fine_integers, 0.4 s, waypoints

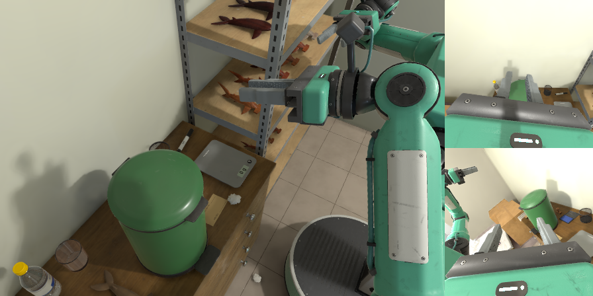R 394 -29 587, 31 93 -19, 86 -36 -37, 70. L 406 439 747, 95 13 -28, 5 -96 -28, 27. Camera 243 797 1079, 33 -54 -77, -85 -52 0
39392,-2888,58690,-17209,-7942,-10703,7000,40558,43928,74655,-23226,1824,-16971,2696

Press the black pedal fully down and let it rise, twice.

41737,2285,51311,-18283,-8816,-10377,7000,41000,45090,64191,-25138,1468,-15396,0
